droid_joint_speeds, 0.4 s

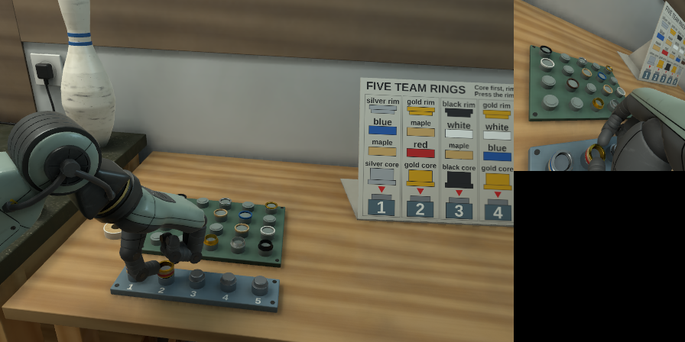R joints 53 -10 132 2 -84 -1, 345 -300 36, 2 0 -100, 64 -77 1, 9, tips 23 35 129, 24 74 131, 8 53 78, -13 50 69. Torso joints 661. Camera -110 -392 414, 90 -7 -42, -6 -100 4

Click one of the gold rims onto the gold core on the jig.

[0.00, 0.00, 0.00, 0.00, 0.00, 0.00, 1.00, 0.003, -0.001, 0.001, -0.001, -0.003, -0.001, 0.000, 0.000, 0.000, 0.000, 0.000, 0.000, 0.000]
